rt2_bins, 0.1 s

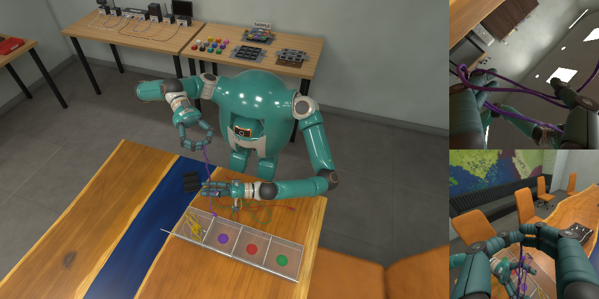R 571 7 1393, 63 72 -30, 75 -66 1, 0, tips 0 -8 130, 12 1 130, -12 2 131. L 557 -18 1131, 37 -92 7, 66 32 68, 87, tips 0 53 146, 12 -51 147, -12 -52 147. Base. Camera 1057 302 2017, -60 -28 -75, -37 93 -4

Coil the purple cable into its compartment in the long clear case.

0 138 132 119 124 131 128 255 128 128 128 128 128 128 128 128 128 128 128 128 141 93 129 78 128 128 128 128 128 128 128 128 128 128 128 128
